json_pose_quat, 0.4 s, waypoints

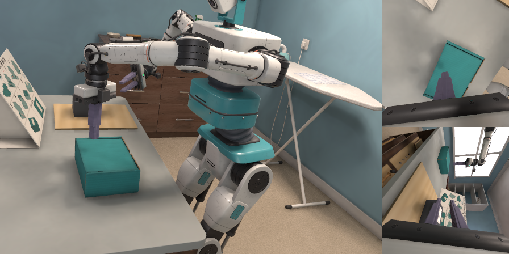R 273 -475 138, 75 64 -18, 24 -1 97, 29. L 536 41 140, 0 0 -100, -88 -47 0, 0. Base. Camera 816 1096 625, -48 -80 -37, -88 46 14
{"right": {"position": [0.273, -0.475, 0.138], "rotation": [0.219, 0.378, 0.668, 0.602], "gripper": 0.029}, "left": {"position": [0.536, 0.041, 0.140], "rotation": [0.002, -0.858, 0.514, 0.000], "gripper": 0.000}, "base": [0.000, 0.000, 0.000]}

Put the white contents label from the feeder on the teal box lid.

{"right": {"position": [0.294, -0.501, 0.096], "rotation": [0.299, 0.373, 0.666, 0.573]}, "left": {"rotation": [0.003, -0.858, 0.514, -0.001]}}
